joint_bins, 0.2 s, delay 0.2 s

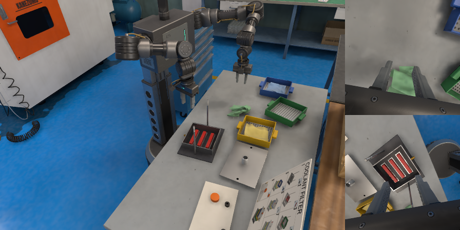R joints 125 40 -120 114 -73 21 -108, 481 -303 291, 0 0 -100, -100 2 0, 50. L joints 101 31 -114 114 -70 1 97, 473 221 149, 0 0 -100, 96 28 0, 40. Torso joints 796. Base. Camera 1154 -1013 1041, -57 51 -64, 72 69 -9

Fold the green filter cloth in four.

128 129 128 128 128 128 127 117 128 127 128 128 127 128 131 93 128 128 128 148
